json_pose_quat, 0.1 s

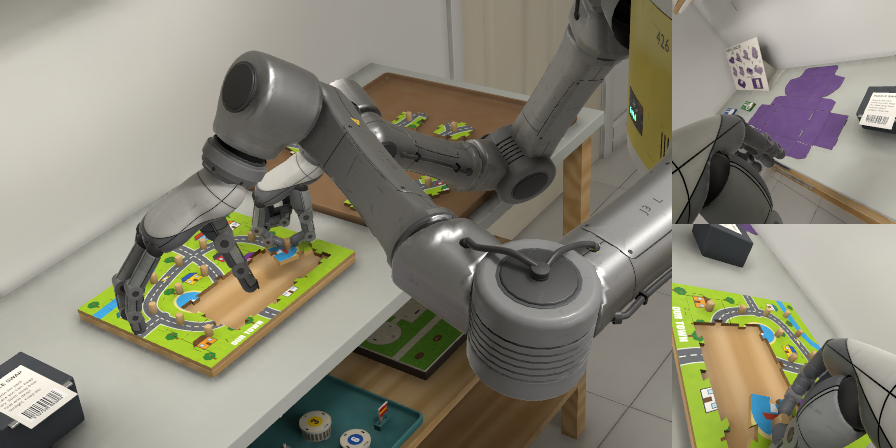R 596 -253 860, 1 1 -100, 100 -6 1, 0, tips 18 38 123, 19 63 124, 7 47 74, -11 45 66. L 694 223 1111, -1 0 -100, -97 -26 1, 104, tips 9 10 133, 25 -112 135, 6 -113 135, -11 -113 131. Base. Camera 569 1200 1764, -3 -85 -52, -99 9 -10
{"right": {"position": [0.596, -0.253, 0.860], "rotation": [0.000, 0.729, 0.684, 0.006], "gripper": 0.000, "thumb": [0.018, 0.038, 0.123], "index": [0.019, 0.063, 0.124], "middle": [0.007, 0.047, 0.074], "ring": [-0.011, 0.045, 0.066]}, "left": {"position": [0.694, 0.223, 1.111], "rotation": [0.002, 0.793, -0.609, -0.002], "gripper": 0.104, "thumb": [0.009, 0.010, 0.133], "index": [0.025, -0.112, 0.135], "middle": [0.006, -0.113, 0.135], "ring": [-0.011, -0.113, 0.131]}, "base": [0.000, 0.000, 0.000]}

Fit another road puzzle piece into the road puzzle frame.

{"right": {"position": [0.624, -0.236, 0.860], "rotation": [0.005, 0.802, 0.597, 0.001], "thumb": [0.018, 0.042, 0.121], "index": [0.020, 0.059, 0.123], "middle": [0.007, 0.047, 0.073]}, "left": {"position": [0.694, 0.224, 1.111]}}
